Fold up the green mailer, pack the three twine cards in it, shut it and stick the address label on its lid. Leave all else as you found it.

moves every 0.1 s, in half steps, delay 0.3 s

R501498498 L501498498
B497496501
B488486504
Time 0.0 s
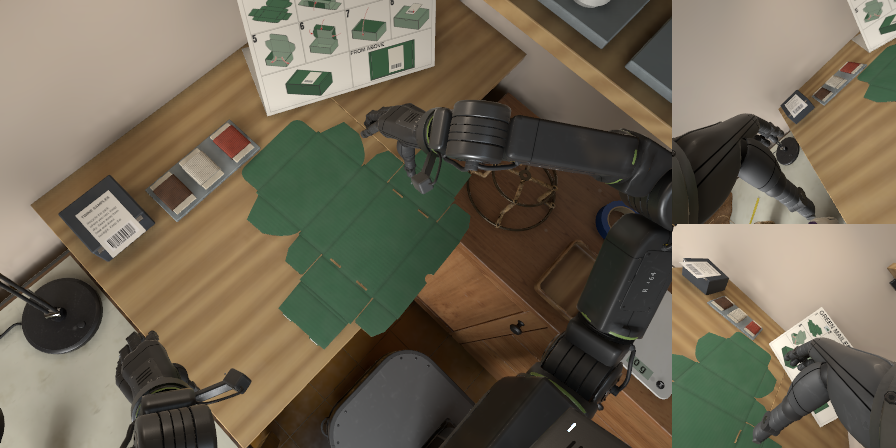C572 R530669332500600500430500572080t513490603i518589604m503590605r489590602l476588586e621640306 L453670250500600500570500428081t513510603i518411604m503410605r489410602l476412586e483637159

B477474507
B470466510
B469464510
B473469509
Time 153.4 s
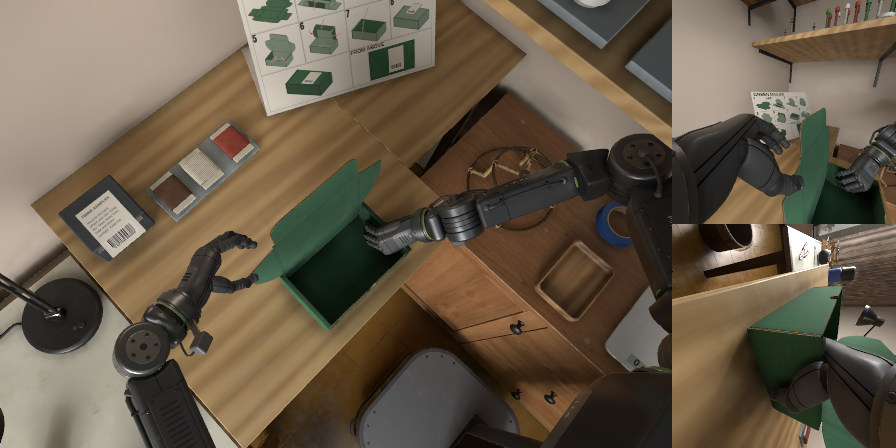C572 R534732318461574555430514430004t514528604i520545605m504544605r490543601l478544591e634671326 L476682289573562528511530405038t513486605i518435605m503435606r489435602l477433592e485668193

L539528531
L553536542e509516518
L556532548502500501500
L558524552505500504500
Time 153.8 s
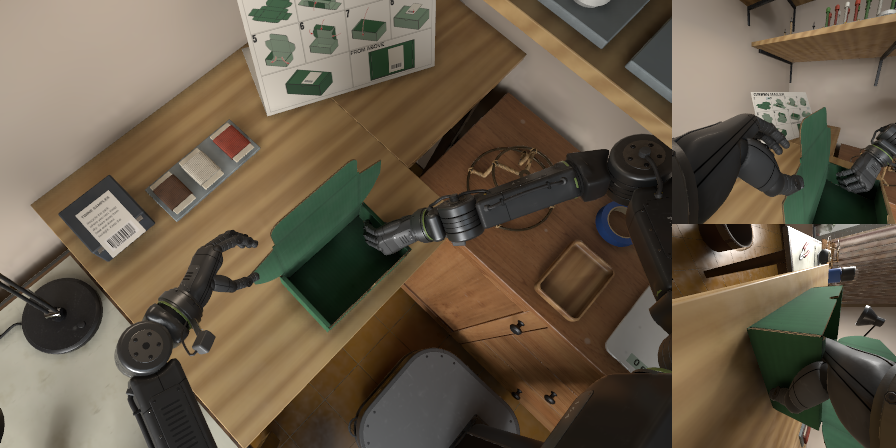C572 R534732318461574555430514430004t514528604i520545605m504544605r490543601l478544591e634671326 L479684291573563528511530405038t513486605i518435605m503435606r489435602l477433592e486669194

L555516552512500510500
L537506540529500527500
L519496521548498546500
L507490504559498558500e501538464
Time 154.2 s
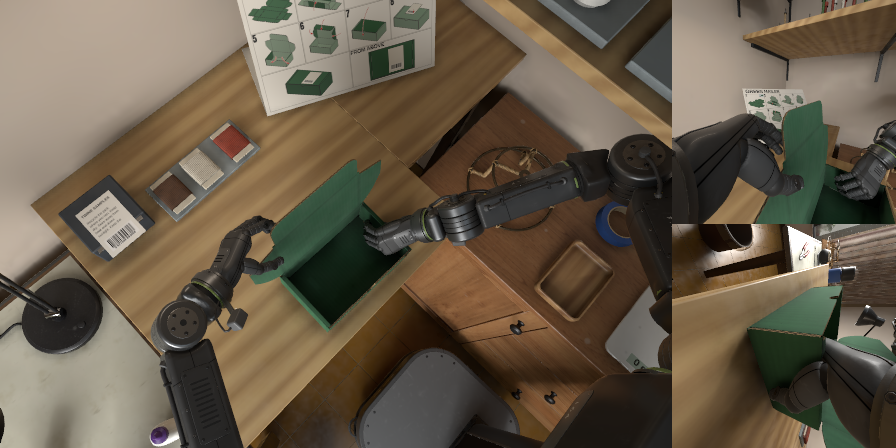C572 R534732318461574555430514430004t514528604i520545605m504544605r490543601l478544591e634671326 L488689300572563529510533406038t513486605i518435605m503435606r489435602l477433592e488672198

L505490494565498563500e504546459
L509492489566500564500
L512496489566500564500
L513498488566500564500t496499499
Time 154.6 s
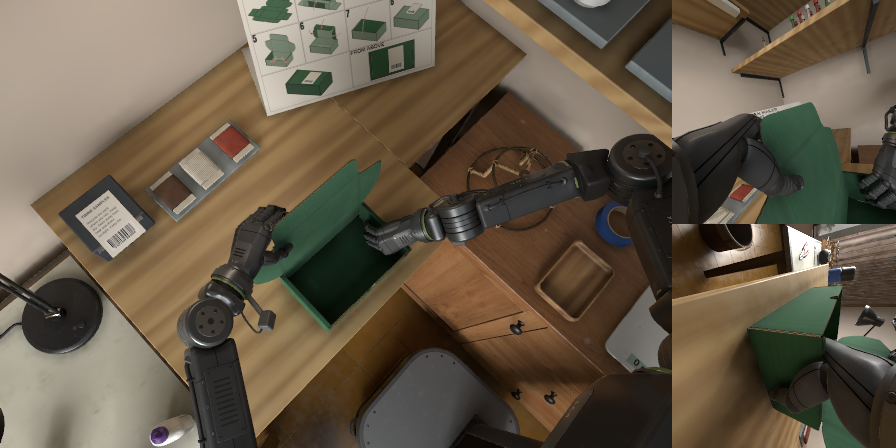C572 R534732318461574555430514430004t514528604i520545605m504544605r490543601l478544591e634671326 L490688303551570551496561421038t514486605i518435605m503435606r489435602l477433592e488678193

L513502488566500564500t492497499
L513508490567498567500t491497499i500501500e547580490
L512512492565496568500t489497499i500500501e552578497
L512514492565494568500t491496500i500502500m500502500r500505500l500506500e557574507
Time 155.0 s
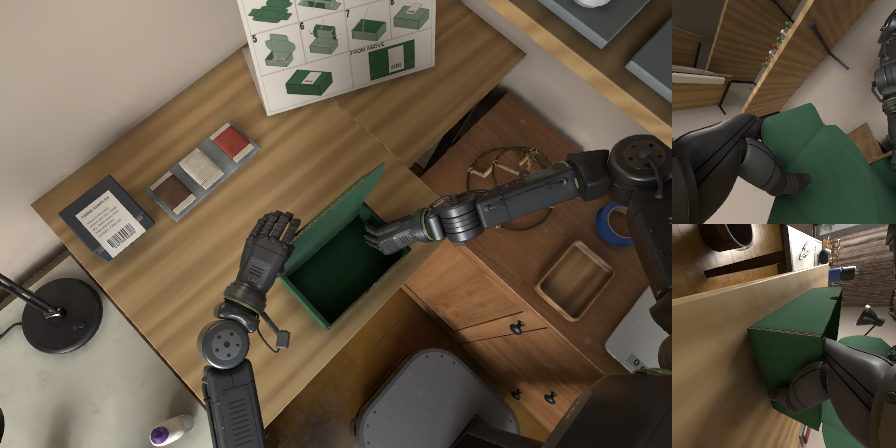C572 R534732318461574555429514431004t514528604i520545605m504544605r490543601l478544591e634671326 L491687301526559577468580449041t522488605i518435605m503435606r489435602l477433592e493690188

L511516493565494568500t492492499i500505499m500503499r500506500e564572515
L512520495565492568500e566566524
L511524496567492567500t493498500i501503499e565556532
L510526498567492567500t494504501i501501500m500499500e563546540
